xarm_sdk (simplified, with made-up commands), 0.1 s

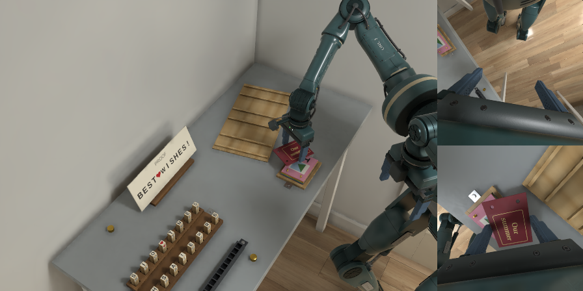R 324 -363 70, 0 0 -100, 20 -98 0, 79. L 284 53 320, 0 0 -100, 0 100 0, 110. Base. Camera 880 534 1155, -22 -66 -72, -95 32 0
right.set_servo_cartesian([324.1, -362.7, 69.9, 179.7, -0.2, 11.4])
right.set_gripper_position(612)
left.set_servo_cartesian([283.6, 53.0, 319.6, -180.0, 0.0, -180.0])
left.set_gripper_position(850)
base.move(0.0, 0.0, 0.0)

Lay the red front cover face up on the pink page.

right.set_servo_cartesian([316.1, -335.0, 68.5, 180.1, -0.4, 32.0])
right.set_gripper_position(574)
left.set_servo_cartesian([283.5, 53.0, 319.6, -179.9, 0.0, -180.0])
